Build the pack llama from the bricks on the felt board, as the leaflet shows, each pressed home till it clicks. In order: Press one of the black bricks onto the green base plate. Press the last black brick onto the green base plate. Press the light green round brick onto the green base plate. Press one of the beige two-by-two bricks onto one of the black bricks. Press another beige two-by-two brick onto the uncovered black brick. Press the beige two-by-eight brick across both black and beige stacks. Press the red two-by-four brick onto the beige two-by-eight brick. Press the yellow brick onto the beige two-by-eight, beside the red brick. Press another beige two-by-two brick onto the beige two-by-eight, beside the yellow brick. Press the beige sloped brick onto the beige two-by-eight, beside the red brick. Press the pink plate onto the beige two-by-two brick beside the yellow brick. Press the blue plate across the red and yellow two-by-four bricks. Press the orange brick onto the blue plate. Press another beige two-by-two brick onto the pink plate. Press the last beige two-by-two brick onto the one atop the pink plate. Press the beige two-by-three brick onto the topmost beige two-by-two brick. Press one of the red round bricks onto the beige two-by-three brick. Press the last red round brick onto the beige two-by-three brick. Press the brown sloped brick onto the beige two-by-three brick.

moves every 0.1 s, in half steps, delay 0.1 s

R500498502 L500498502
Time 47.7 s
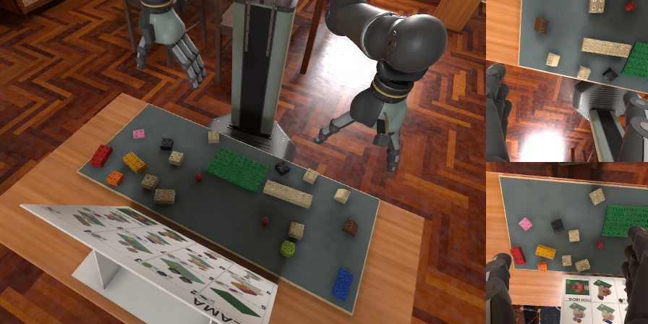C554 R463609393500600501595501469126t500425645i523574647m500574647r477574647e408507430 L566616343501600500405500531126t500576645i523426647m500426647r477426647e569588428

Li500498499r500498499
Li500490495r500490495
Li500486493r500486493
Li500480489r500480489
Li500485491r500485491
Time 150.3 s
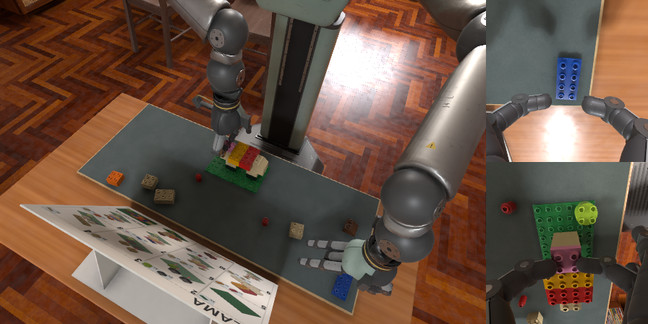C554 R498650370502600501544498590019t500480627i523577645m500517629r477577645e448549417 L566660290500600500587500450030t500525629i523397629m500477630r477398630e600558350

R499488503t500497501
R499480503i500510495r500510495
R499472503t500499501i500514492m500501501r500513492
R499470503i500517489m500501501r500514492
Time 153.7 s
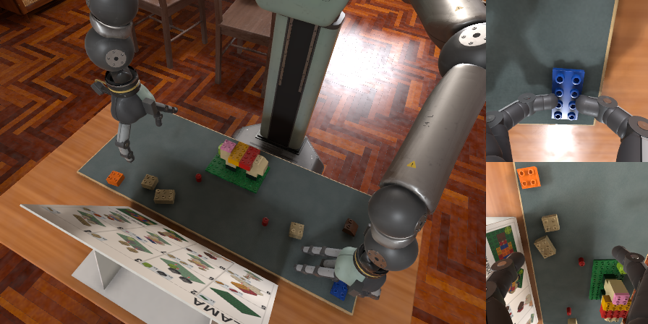C554 R443632360501600501538499593096t500444645i523600631m500558647r477602630e434538430 L566670290500600500587500450017t500518630i523397629m500483631r477399631e597565350

R403514482499498503500t500506500m500494500 L501496504t500496496i500506505m500508495r500502502
R427548488499496503500t500506500m500494500 L499484503t500494496i500506505m500510494r500506505
R452580493498496501500t500507500m500494500 L498470505500502500500i500506505m500510495r500508506
R478598500498496501500t500506500m500495500 L491448516500510500500t500493497i500506505m500511495r500508506
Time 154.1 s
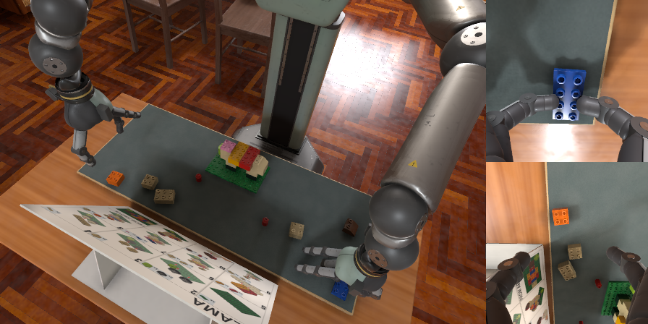C554 R425639356501600501535499594084t500450645i523600631m500551646r477602630e436546427 L566669290500600500587500450017t500519629i523402633m500484630r477403634e598563350

R494590502t500506500m500494500 L482434531500520500500i500506505r500506504
R501568504499498503500t500506500m500495500 L471438546500528500500i500507505r500506504
R501542504t500506500m500495500r500501499 L463454558500534500500r500506504
R501518502t500506500m500495500 L457468564500538500500
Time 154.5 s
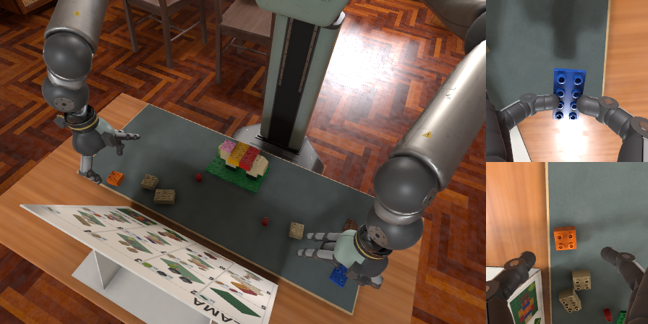C554 R423656356500600500533500594071t500456645i523600631m500545646r477602630e437555424 L561657297500600500577500437017t500519629i523409639m500484630r477411640e604553350

R501506504t500506500m500494500 L452474568500538500500i500503502r500504502
Rm500495500 L452476568500536500500
Rt500505499m500494500 L453478566500536500500
Rt500505499m500495500 L452478568500538500500r500503501
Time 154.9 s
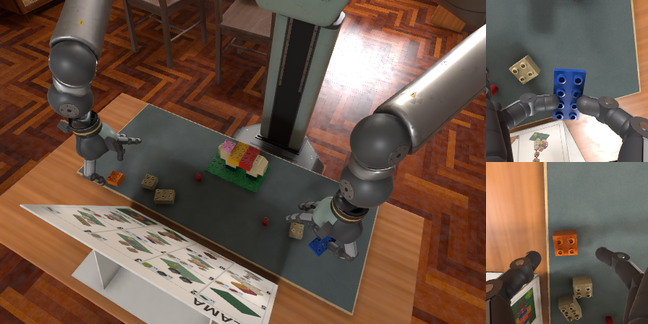C554 R423658356500600500533500594061t500461645i523600631m500540646r477601630e437556424 L552652309500600500560500420017t500519629i523412641m500484630r477416643e606549351

Rt500505500m500495500 L451478567500538500500
Rm500495500 L452478568502538499500r500504502
Rt500501500m500498500 L452478568502538499500r500504502e467478502
Rt500505499i500501499m500493499r500500499 L452480568500536500500
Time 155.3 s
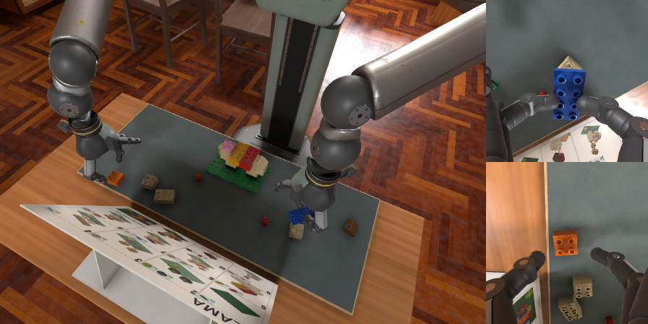C554 R423658356500600500533500594049t500466645i523600631m500533646r477601630e437556424 L540647325500600500531500405017t500519629i523413641m500484630r477420644e602544352

Rt500501500i500502498m500499500r500501499 L452482568500536500500
Rt500503500m500497500 L451484567500538500500
Rt500499501i500504496m500501501 L451488567500538500500
Rt500499500r500504497 L452492568500536500500
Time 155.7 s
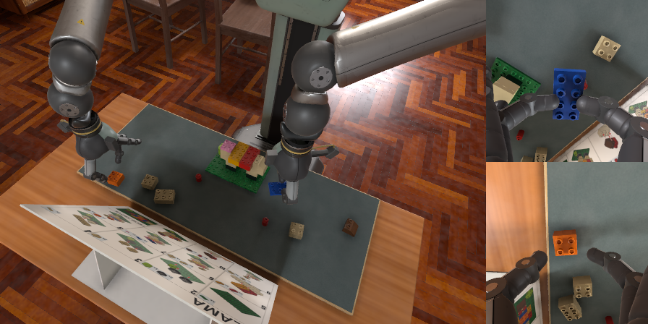C554 R423658356500600500533500594044t500469645i523600632m500530646r477600632e437556424 L529644339500600500503500400017t500519629i523413641m500484630r477422645e595540352

Rt500499500 L451494571502536499500
Rr500502498 L451496571502538499500e445488509
L452498568500538500500
L454500563500534500500
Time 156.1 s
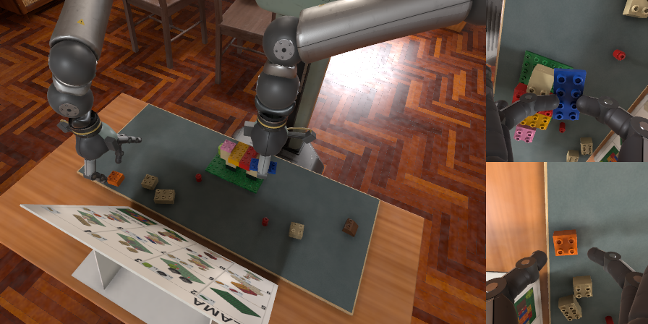C554 R423658356500600500533500594046t500468645i523600632m500531647r477603629e437556424 L518643353500600500476500403017t500519629i523413641m500484630r477422645e584538354

L459504559501532502500
L472510543501524502500
L484512526500514500500
L494508511
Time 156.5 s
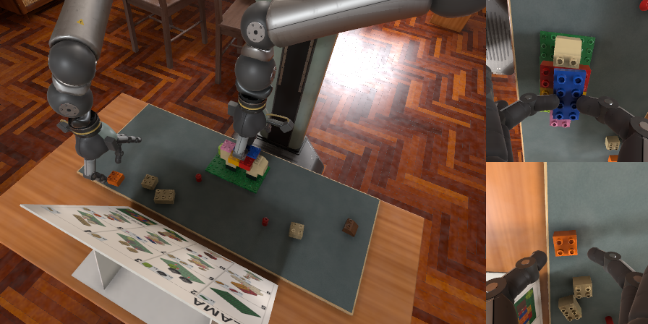C554 R423658356500600500533500594046t500468645i523600632m500531647r477603629e437556424 L511644363500600500457500409017t500519629i523413641m500484630r477422645e577539355

hold
hold
hold
hold
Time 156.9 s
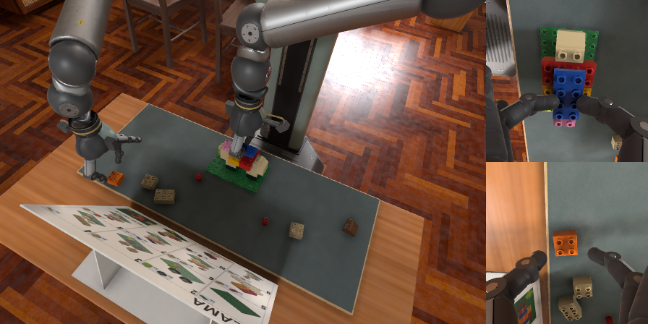C554 R423658356500600500533500594046t500468645i523600632m500531647r477603629e437556424 L510645365500600500455500410017t500519629i523413641m500484630r477422645e575539356

hold
R503496503 L504500500
R505496502
hold
hold
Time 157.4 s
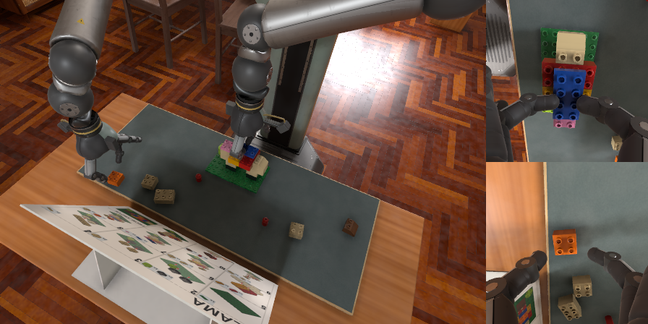C554 R423658356500600500533500594046t500468645i523600632m500531647r477603629e436556425 L510645364500600500455500410017t500519629i523413641m500484630r477422645e576539356

R501498502
hold
L501504502497500503500
L501510502
L503512503
L501510502498500501500
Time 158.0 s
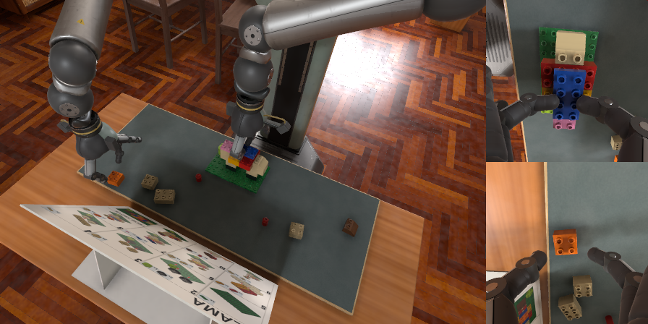C554 R423658356500600500533500594046t500468645i523600632m500531647r477603629e437556424 L510647365499600499456499410017t500519629i523413641m500484630r477422645e576540355

L501510502
L501510502
L503510501
L503514501
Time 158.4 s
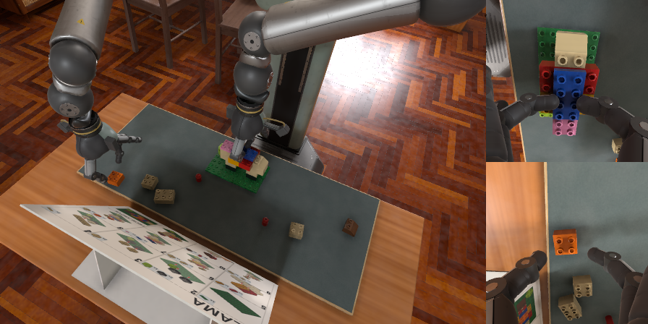C554 R423658356500600500533500594046t500468645i523600632m500531647r477603629e437556424 L510649365499600498456498410017t500519629i523413641m500484630r477422645e575542355

L503518501
L503522501
L503526501
L503528501
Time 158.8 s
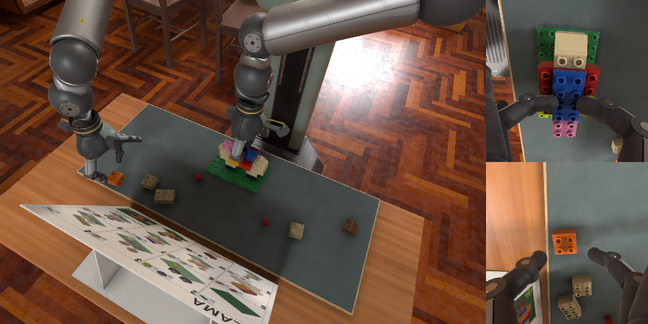C554 R423657356500600500533500594046t500468645i523600632m500531647r477603629e437556424 L510650365498600498456497410018t500519628i523413641m500484629r477422645e575543355

hold
hold
hold
L503514503t500497499m500506499
L503506503t500500501m500501500
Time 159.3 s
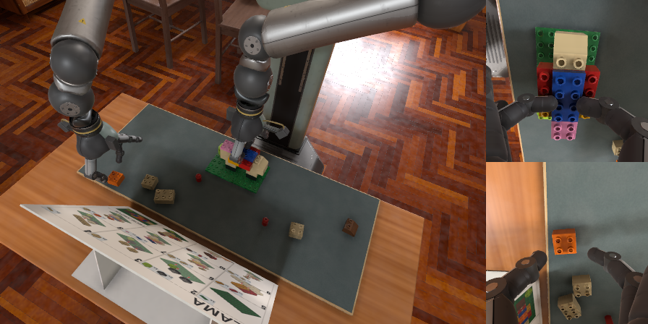C554 R423657356500600500533500594046t500468645i523600632m500531647r477603629e437556424 L510650364498600498456497410018t500519627i523413641m500483627r477422645e575543355

L503502503t500501500m500499500
L503500503
L503498503t500502500
Lm500498501
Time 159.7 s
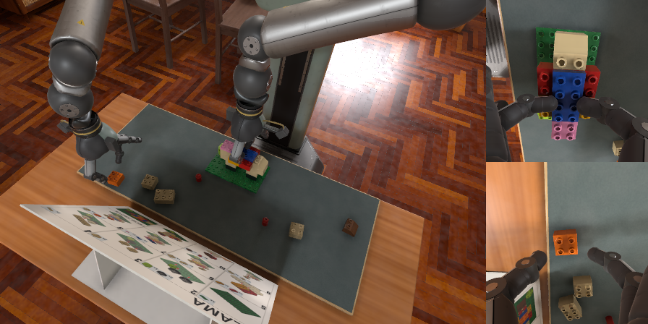C554 R423658356500600500533500594046t500468645i523600632m500531647r477603629e437556424 L510650365499600498456498410019t500519627i523413641m500483627r477422645e575543355

L503494501m500499500
L503488501t500502501i500496497m500499501r500493496
L501478502i500492494m500498502r500486492
L501472502t500502501i500491494r500484491e501482504
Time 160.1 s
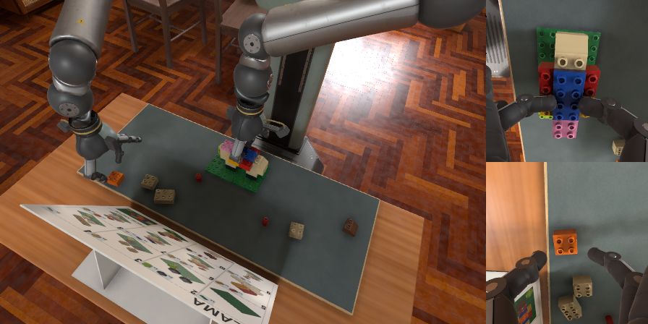C554 R423658356500600500533500594046t500468645i523600632m500531647r477603629e437556424 L510649365499600498455498410022t500521627i523413641m500482628r477421645e575542355

L501470502t500501502i500490492m500498502r500484490e502476506
L501472502t500501501i500491493r500489492e503484503
L503478501e503492501
L503484501m500499500r500496496e501492502
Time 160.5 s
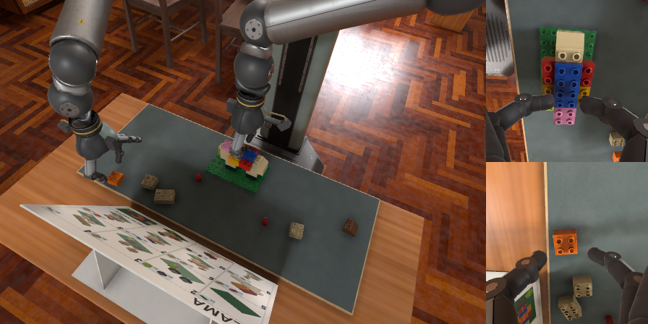C554 R423658356500600500533500594046t500468645i523600632m500531647r477603629e437556424 L510643365499600498456498410025t500523629i523402633m500480630r477402633e576538356

L503490501i500499499
L501496502m500499500r500497497
Lr500498498
Li500498498
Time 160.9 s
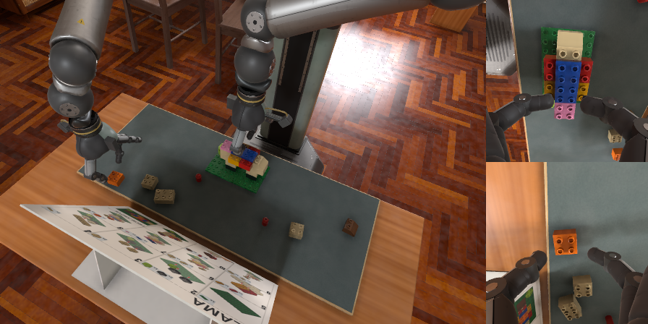C554 R423658356500600500533500594046t500468645i523600632m500531647r477603629e437556424 L510641365499600498456498410026t500523628i523399631m500479630r477401633e577536356

Lt500501501m500500501r500496496
Lt500506507m500494506r500496496
Lt500521516m500478515r500496496
Lt500540517m500460516r500497498
Lt500542510m500456509
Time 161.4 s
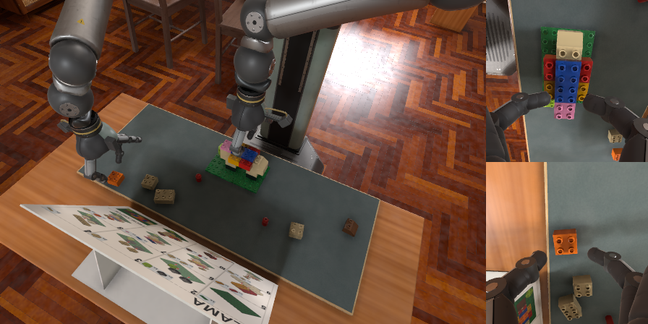C554 R423658356500600500533500594046t500468645i523600632m500531647r477603629e437556424 L510641365499600498456498410041t500530636i523399631m500471638r477402633e577536356

Lr500496496
Lt500516499m500485498
Lt500510498
hold
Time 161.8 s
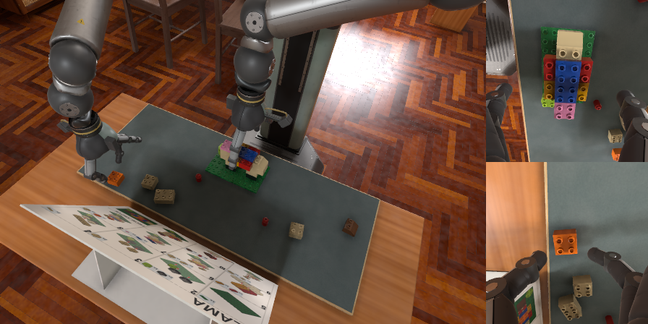C554 R423658356500600500533500594046t500468645i523600632m500531647r477603629e437556424 L510641365499600498456498410126t500571646i523399631m500427647r477398630e577536356

R503500503 L503498501t500500499i500498498m500501500
R501508504 L510498492t500499500m500503501
R501518502t500502500i500503497m500498500 L519498477500498500500t500492503i500501500m500514504r500503503
R503528501i500502498m500495499r500499501 L534498456500494500500t500499500i500498498m500502500r500499500
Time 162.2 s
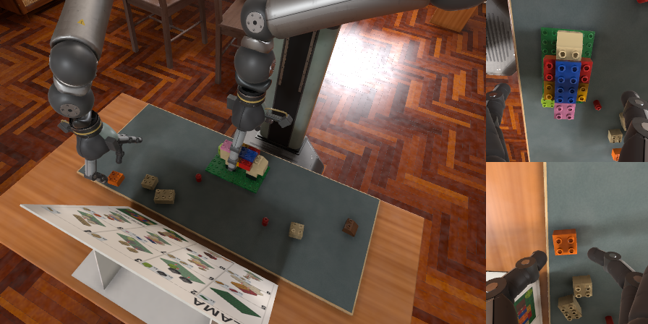C554 R423658356500600500533500594046t500468645i523600632m500531647r477603629e437556424 L511641364499600498455498410126t500573645i523400631m500428647r477398629e578536356

R503530501t500508499i500500499m500487497r500496504 L549500438500492500500t500497499m500502499
R501522502t500502500i500503497m500497500r500499500 L559502425500490500500r500499499
R501514504t500504500m500498501r500501499 L563504419502490499500t500497499m500502499
R501506504t500506500m500497501 L563510419502490499500t500497499m500503499
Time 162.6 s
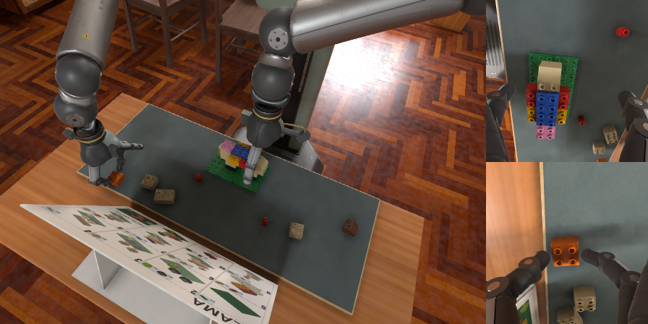C554 R423665356500600500533500594034t500472645i523598634m500524646r477600631e438561423 L522642349499600499461498408118t500569645i523401632m500433647r477399630e591537353

Rt500509500 L563522419500490500500t500495499m500504499e536514494
Rt500509500m500495500 L557538426500490500500m500504500
R501496502t500503499m500493498r500499501 L554546429500490500500t500496500m500505500
R503486501t500510496i500501499m500479492r500495504 L550552435499490498500t500494500m500505500
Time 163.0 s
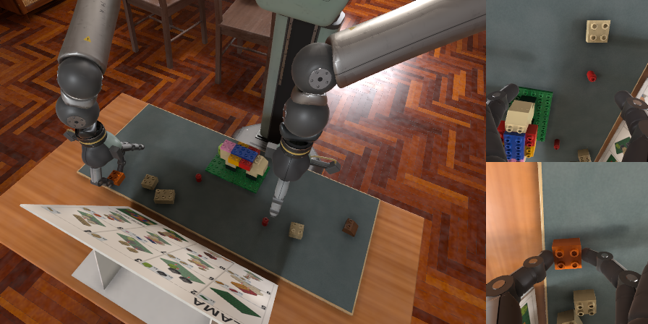C554 R423665356500600500533500594028t500478645i523598633m500523647r477603629e438561423 L534648332499600500468500405108t500564645i523401632m500438647r477399631e599542352

R508472503t500518492i500498501m500467484r500494505 L542550443499490498500t500491500m500506500e512550491
R526452507500502500500t500521491i500495504m500466483r500494505 L530536462t500491500m500505500e506542493
R551444510t500522491i500495504m500466484r500494505 L520522479498496501500t500492500m500505500e503524497
R576448513500504500500i500497502r500494505 L508506493t500493500m500505500
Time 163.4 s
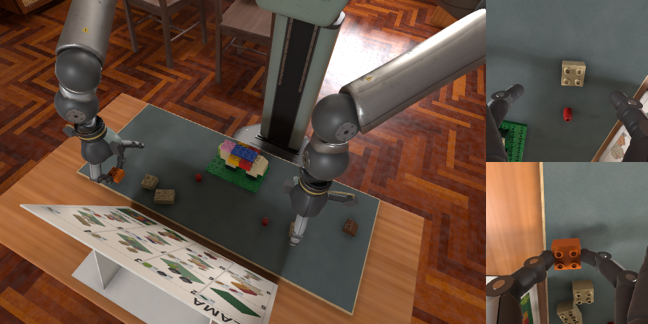C554 R427658356500600500534500594025t500478644i523593637m500520646r477597634e436554425 L542658321500600501474501404094t500556645i523401632m500445647r477399631e601549351

R592460515500504500500i500498501r500493505 L504500499t500493500m500505500
R602466513500504500500i500498501r500493504 Lt500494500m500505500
R602470513499504498500i500496502r500495503 Lt500494500m500505500
R603472515501504497500i500495503r500494503 Lt500494500m500505500
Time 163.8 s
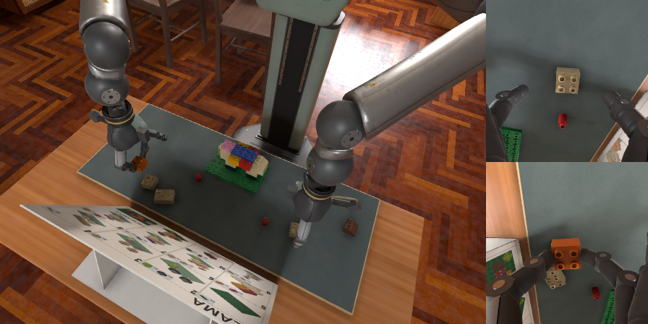C554 R447650358499600499537501593025t500478644i523589640m500520646r477588640e435549427 L543658320500600500474500403081t500549645i523400632m500450647r477399631e601550351

R603472515502504499500i500495503r500493504 Lt500494500m500505500
R602472513500504500500i500495503 Lt500494500m500505500
R604472513500504500500r500495503e537478475 Lt500494500m500506500
R603474515502504499500e543474472 Lt500494500m500505500
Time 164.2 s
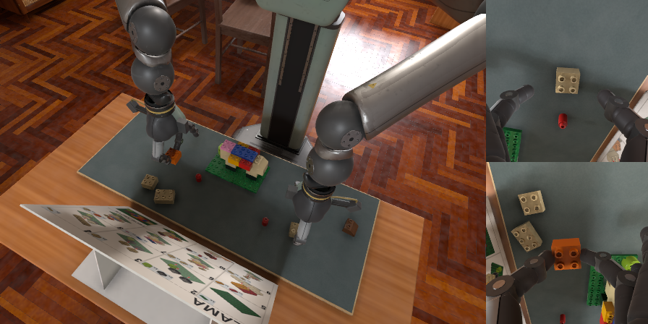C554 R469644361500600499540501592025t500478644i523583643m500520646r477582644e440546423 L543659320500600500474500403069t500543645i523400632m500456647r477399631e601550351

R603476515502504499500e545484472 Lt500496500m500506500
R605482515499504498500e547482473 Lt500496500m500505500
R602488513499504498500e554476472 Lt500495500m500505500
R598490513500504500500 Lt500495500m500505500
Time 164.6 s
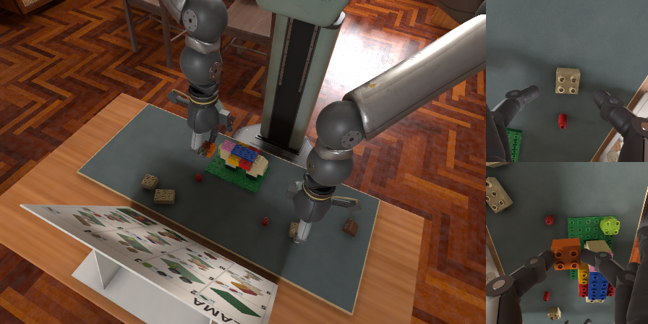C554 R491640363500600499543501590025t500478644i523582644m500520646r477580645e450540417 L543659320500600500474500403058t500538645i523400632m500462647r477399631e601550351

R589496514 Lt500495500m500505500
R565498511501502497500 Lt500499500m500502500
R537498507 Lt500493499i500498498m500511498r500499499
R517498504 Lt500498500i500497497m500501500r500498498
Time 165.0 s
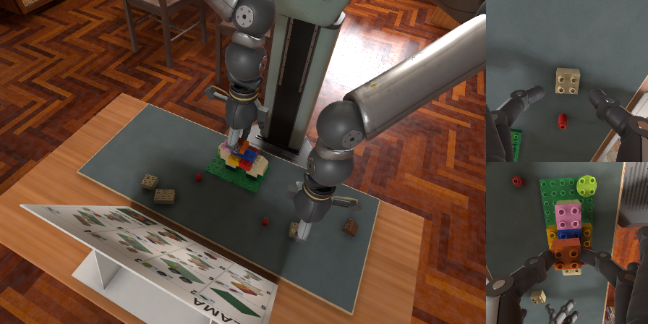C554 R508639365500600500545500589025t500478644i523582644m500520646r477580645e458541413 L543659320500600500474500403050t500534645i523400632m500467647r477399631e601550351

Lt500495499i500497498m500506499
Lt500501500i500496496m500498501r500497497
Li500497497
hold
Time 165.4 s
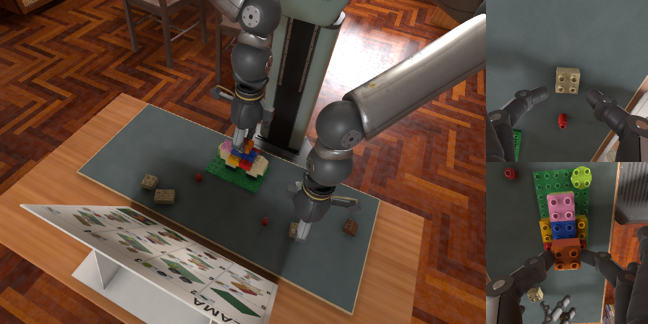C554 R509639365500600500545500590025t500478644i523582644m500520646r477580645e459541413 L543659320500600500474500403041t500531645i523399631m500472646r477400631e601550351

Lr500496497
R497500503 Lm500499500
L498498505r500498498
R497498503
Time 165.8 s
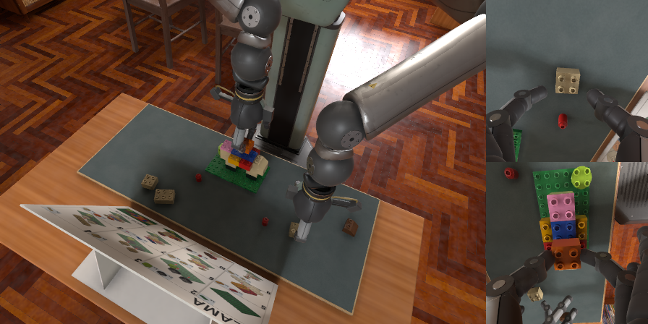C554 R509639365501600500545500590025t500478644i523582644m500520646r477580645e459541413 L543659320500600500474500403044t500532645i523397629m500470647r477398630e601550351

hold
hold
hold
R498504501
R497508499
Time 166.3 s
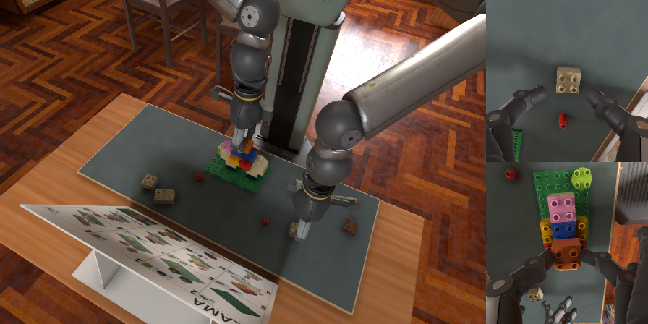C554 R509639365501600500545500590025t500478644i523582644m500520646r477580645e458541413 L543659321500600500474500403045t500532645i523397629m500469647r477397629e601550351

R497510499
R498508501
R499508503
R499510503
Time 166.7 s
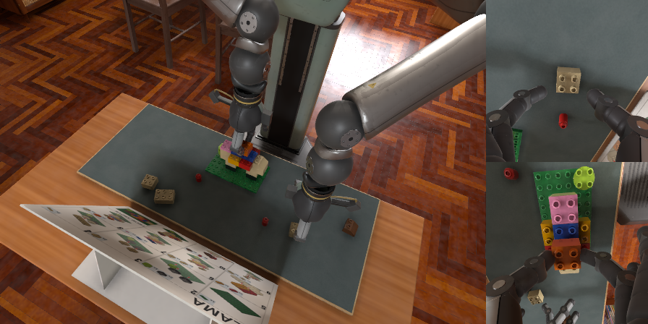C554 R509642365501600500545500590025t500478644i523582644m500520646r477580645e459543413 L543659320500600500474500403045t500532645i523397629m500469647r477397629e601550351

R499510503
R497512503
R497516503
R499516503
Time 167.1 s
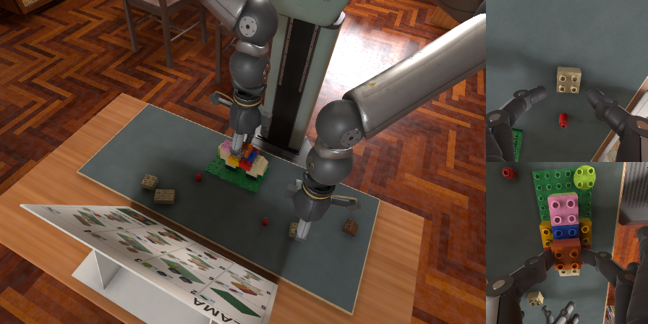C554 R508644365501600500545500590025t500478644i523582644m500521646r477580645e459544412 L543658321500600500474499403045t500532645i523397629m500469647r477397629e601550351

hold
hold
R497508503t500511496m500482494
R497504503t500499500m500499500
R498502505m500500501
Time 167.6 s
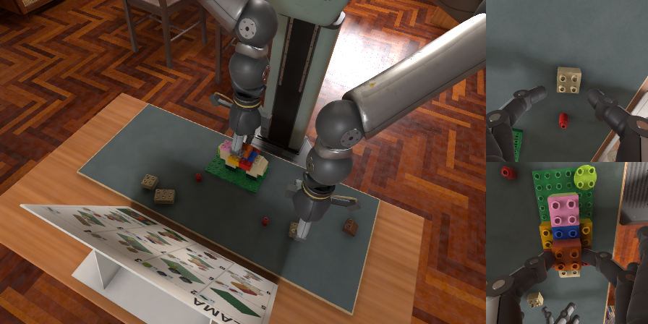C554 R508644365501600500544500590026t500478644i523582644m500522646r477580645e459544412 L543659321500600500474500403045t500532645i523397629m500469647r477397629e601550351

R498500505t500499500m500499500
R500498504m500500499
R500494504t500499500m500500499
R500482504t500495500i500501499m500504499r500502499
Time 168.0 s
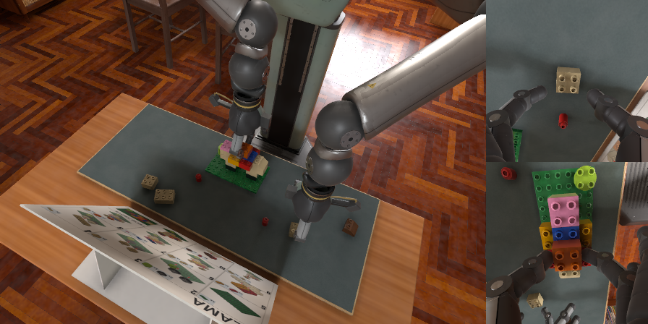C554 R508644365501600500545500590029t500476644i523582644m500523646r477580645e459544412 L543659320500600500474500403045t500532645i523397629m500469647r477397629e601550351

R494468502t500497500i500507496m500502500r500508496
R475454497500498500500t500494500i500511493m500505500r500512493
R450450492500496500500t500494501i500513492m500505501r500511493
R423478490500494500500i500511492r500509494
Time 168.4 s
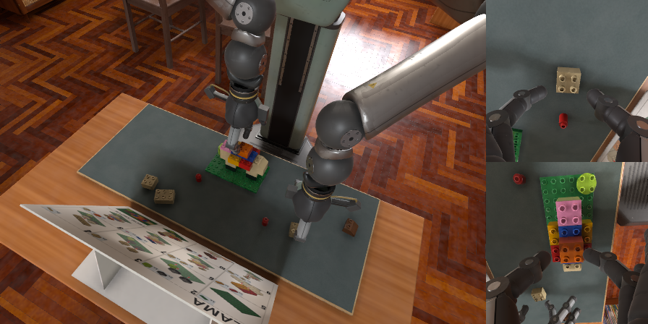C554 R503635364500600500543500590039t500470644i523592638m500528646r477590639e455538415 L543659321500600500474500403045t500532645i523397629m500469647r477397629e601550351

R404512486500492500500i500509493r500509493
R396536483500492500500i500507494r500508493e464516517
R399542484498494501500m500501500r500504496e469518514
R399544484498494501500r500506494
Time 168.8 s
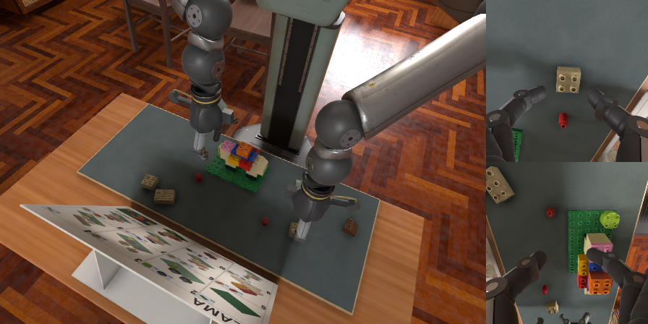C554 R482641360501600500538499592044t500468645i523601630m500530647r477596635e447540419 L543659320500600500474500403045t500532645i523397629m500469647r477397629e601550351

R401544483498492501500
R401546483498492501500
R402546485498492501500
R406542485498494501500
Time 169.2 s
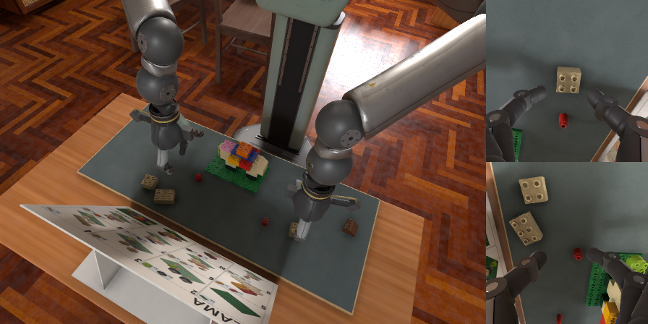C554 R461651356501600500533500595045t500468645i523602629m500531647r477597634e442546422 L543659321500600500474500403045t500532645i523397629m500469647r477397629e601550351

R416538488501494502500
R439526492
R464516495498498501500
R482506498
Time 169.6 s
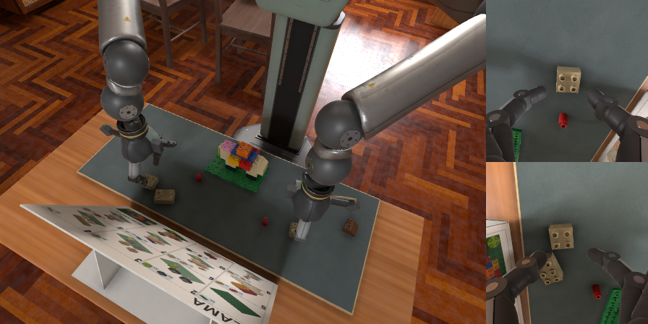C554 R447657353500600500530500596045t500468645i523602629m500531647r477597634e441551421 L543659321500600500474500403045t500532645i523397629m500469647r477397629e601550351

hold
hold
hold
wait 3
R503498503
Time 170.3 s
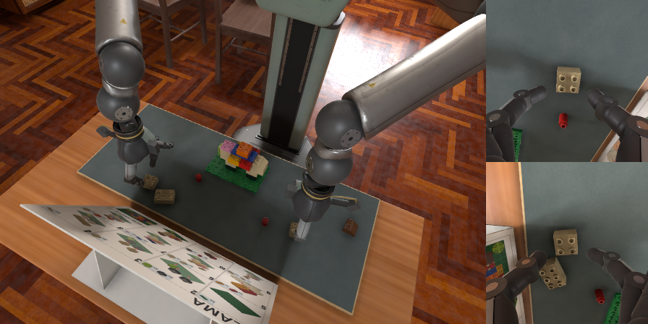C554 R446658353500600500530500595045t500468645i523602629m500531647r477597634e441551421 L543659321500600500474500403045t500532645i523397629m500469647r477397629e601550351

hold
hold
hold
R499510503
